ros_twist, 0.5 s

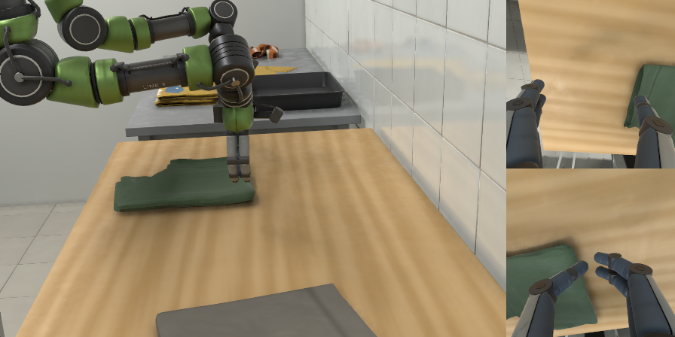R 480 -190 81, 0 -1 -100, -28 -96 1, 9, tips 0 -12 143, 12 14 145, -12 14 145. L 529 233 102, 0 -1 -100, -16 -99 1, 126, tips 0 75 146, 12 -74 147, -12 -74 147. Base. Camera 253 -1423 500, 19 93 -31, 98 -21 -5

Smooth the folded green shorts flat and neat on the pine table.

right_twist: {linear: {x: 0.018, y: 0.047, z: -0.017}, angular: {x: 0.00, y: -0.01, z: 0.03}}
right_gripper: {position: 0.014}
right_thumb: {thumb_x: 0.000, thumb_y: 0.000, thumb_z: 0.001}
right_index: {index_x: 0.000, index_y: -0.002, index_z: 0.000}
right_middle: {middle_x: 0.000, middle_y: -0.004, middle_z: 0.000}
left_twist: {linear: {x: 0.000, y: 0.000, z: 0.000}, angular: {x: 0.00, y: 0.00, z: 0.00}}
left_gripper: {position: 0.126}
left_thumb: {thumb_x: 0.000, thumb_y: 0.000, thumb_z: 0.000}
left_index: {index_x: 0.000, index_y: 0.000, index_z: 0.000}
left_middle: {middle_x: 0.000, middle_y: 0.000, middle_z: 0.000}
cmd_vel: {linear: {x: 0.000, y: 0.000}, angular: {z: 0.000}}
